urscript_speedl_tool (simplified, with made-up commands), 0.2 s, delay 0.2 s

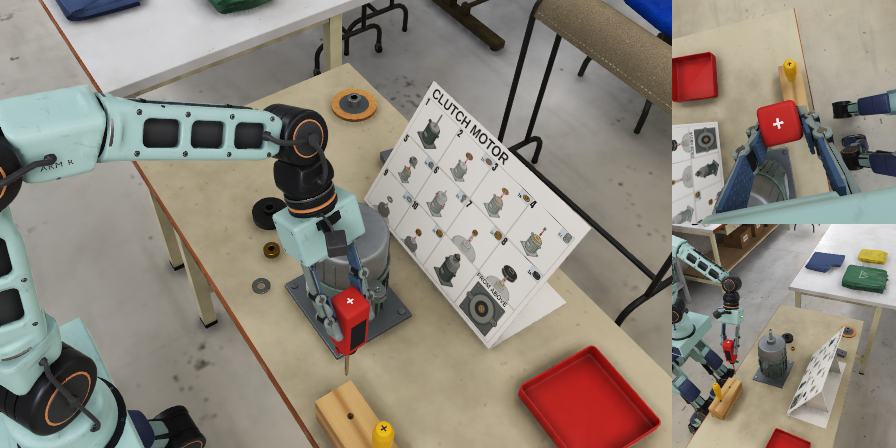R 18 823 487, 25 91 -34, -80 0 -60, 41. Base. Camera 1130, 0 79 62, 100 0 0

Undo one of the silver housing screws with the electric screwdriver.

speedl(in_tool([-0.077, -0.098, -0.204, 0.13, 0.00, -0.29]), a=5)
rq_move(204)
set_base([0.000, 0.000, 0.00])
